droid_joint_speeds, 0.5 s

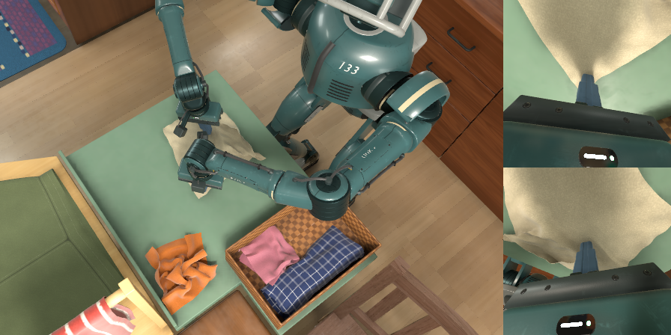R joints 100 42 -109 111 -78 73 26, 389 -137 18, -14 10 -98, 62 -76 -17, 0. L joints 96 10 -107 77 101 -74 -75, 498 -4 14, -1 -5 -100, -65 76 -4, 0. Torso joints 248. Base. Camera 734 437 1212, -28 -31 -91, -79 61 4

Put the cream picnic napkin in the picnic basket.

[-0.02, 0.00, -0.01, 0.01, -0.02, -0.02, 0.00, 1.00, 0.00, -0.01, 0.00, -0.01, 0.00, 0.00, 0.00, 1.00, 0.000, 0.000, 0.000, 0.000]
